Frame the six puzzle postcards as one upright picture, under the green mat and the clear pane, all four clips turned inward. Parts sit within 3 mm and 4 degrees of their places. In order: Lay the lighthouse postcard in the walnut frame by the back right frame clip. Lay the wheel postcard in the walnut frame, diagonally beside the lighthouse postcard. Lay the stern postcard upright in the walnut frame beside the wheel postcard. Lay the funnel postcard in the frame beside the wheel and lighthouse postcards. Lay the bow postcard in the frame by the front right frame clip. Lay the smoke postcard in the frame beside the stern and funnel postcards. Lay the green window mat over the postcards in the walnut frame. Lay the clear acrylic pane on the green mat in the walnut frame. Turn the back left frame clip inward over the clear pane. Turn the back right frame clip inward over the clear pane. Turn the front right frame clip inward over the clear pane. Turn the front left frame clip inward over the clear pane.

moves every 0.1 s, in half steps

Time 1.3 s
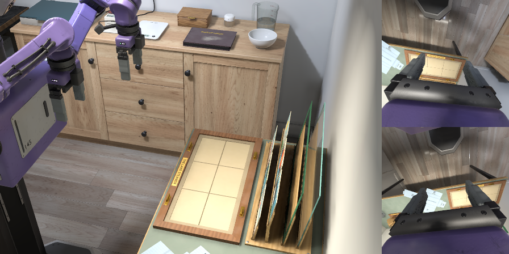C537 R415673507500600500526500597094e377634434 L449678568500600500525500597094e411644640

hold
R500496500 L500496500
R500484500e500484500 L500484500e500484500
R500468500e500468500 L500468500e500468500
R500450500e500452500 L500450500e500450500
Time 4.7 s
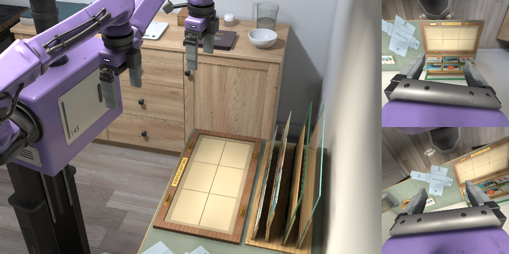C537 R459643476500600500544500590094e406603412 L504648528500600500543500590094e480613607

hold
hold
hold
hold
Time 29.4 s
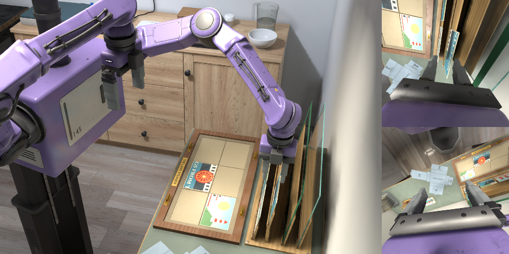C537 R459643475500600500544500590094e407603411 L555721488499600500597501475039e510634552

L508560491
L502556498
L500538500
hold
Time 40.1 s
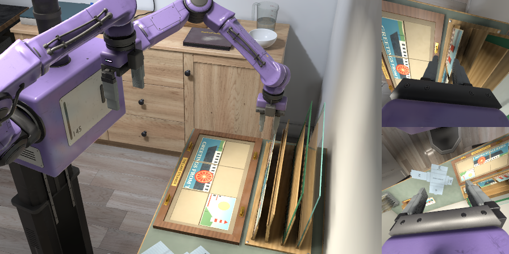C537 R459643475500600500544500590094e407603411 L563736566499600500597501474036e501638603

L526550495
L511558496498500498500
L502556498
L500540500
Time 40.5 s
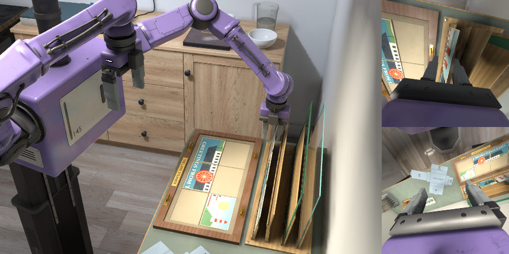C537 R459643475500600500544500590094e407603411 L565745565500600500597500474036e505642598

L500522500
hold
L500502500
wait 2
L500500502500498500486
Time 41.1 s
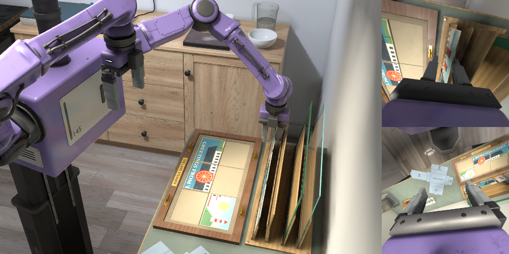C537 R459643475500600500544500590094e407603411 L566747566500600500597500474036e505643598

L499500504502498500464
hold
hold
L500500502
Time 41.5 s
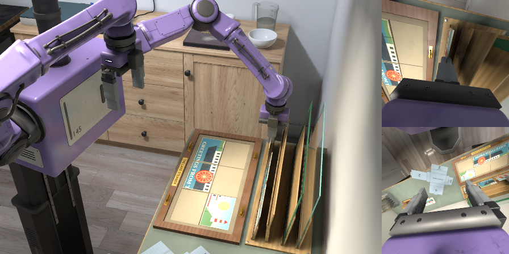C537 R459643475500600500544500590094e407603411 L565747566500600500597500475001e505643598

L500498502
L500482502e494498511
L498462502
L492440498
L482428496
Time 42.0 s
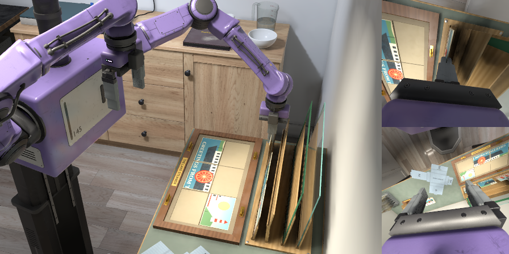C537 R459643475500600500544500590094e407603411 L565742566500600500597500475001e504641600

L455436493
L425456487
L395480473501500506500e461476541
L379498453502500513500e475480521
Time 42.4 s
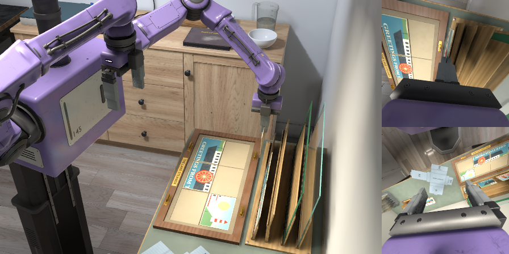C537 R459643475500600500544500590094e407603411 L556734565500600501597500475001e498636606

L376512430506500522500e504478482
L381520412509500528500e527478448
L388526399510500533500
L393530394509500535500
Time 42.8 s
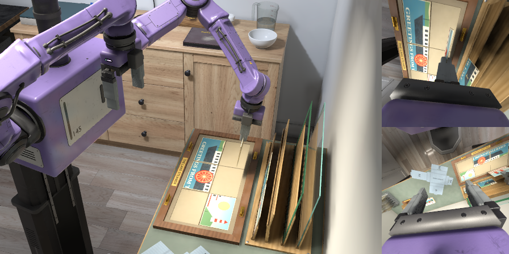C537 R459643475500600500544500590094e407603411 L538736553488599504596513475001e499633602

L402538400508500532500
L411546415505500527500
L432554441502500521500
L454554466502500513500
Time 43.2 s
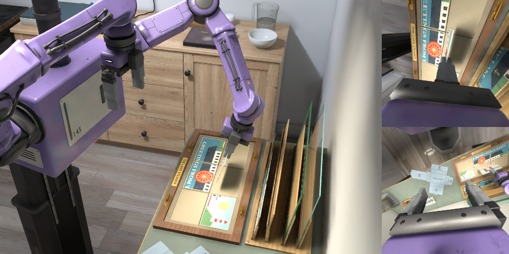C537 R459643475500600500544500590094e407603411 L524743539473596508593528476001e507633588

L477540485e516526481
hold
L496508497
hold
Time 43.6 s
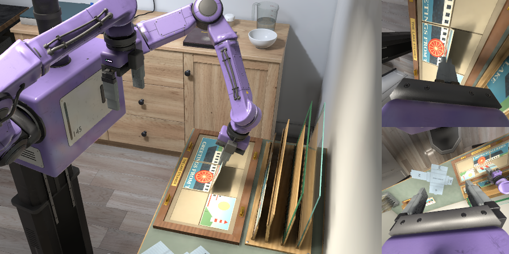C537 R459643475500600500544500590094e407603411 L521748537470595508592531476001e509636585

hold
hold
L498508500498498502500
L496514497
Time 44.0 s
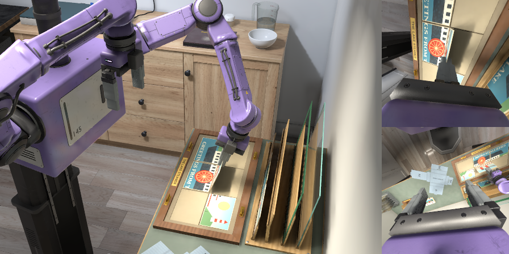C537 R459643475500600500544500590094e407603411 L521748537470595508592531476001e509636585

L496516497
L496510497498500500535
L498504500500500500500
L498502500
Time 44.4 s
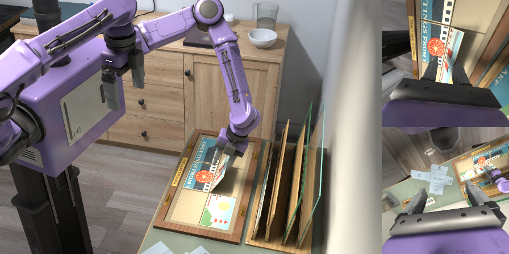C537 R459643475500600500544500590094e407603411 L520750537470595507592531476036e509638585

hold
L502502500
L511506496
L522514494
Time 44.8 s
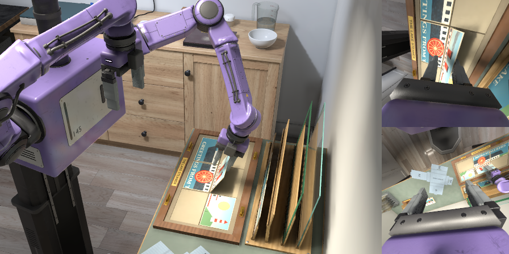C537 R459643475500600500544500590094e407603411 L521751537470595507592531477036e509638584

L537526491
L546540487
L548550487
L543556488
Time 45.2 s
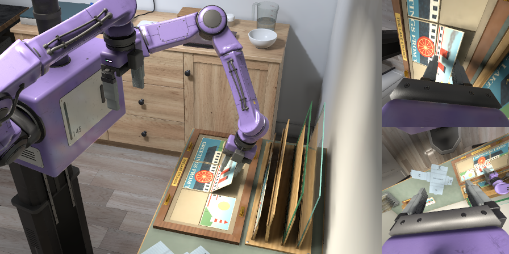C537 R459643475500600500544500590094e407603411 L527756535469595507592532476036e512643580

L532552492
L522544494
L517528495
L515514497
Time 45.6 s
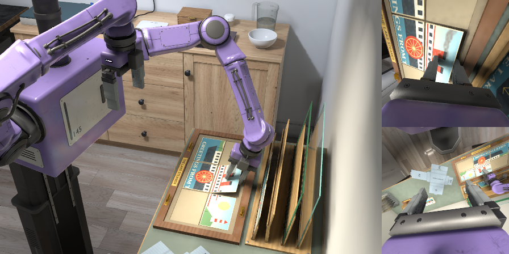C537 R459643475500600500544500590094e407603411 L531763534469595507592531477036e514649576

L515504497
L513500497
L511500498
L507500497
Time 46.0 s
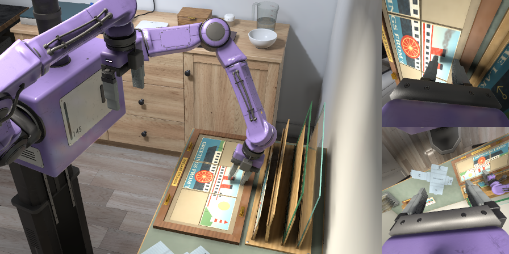C537 R459643475500600500544500590094e407603411 L533763533470595507592531477036e514650574

hold
hold
hold
L498482502500500498500
L498460502
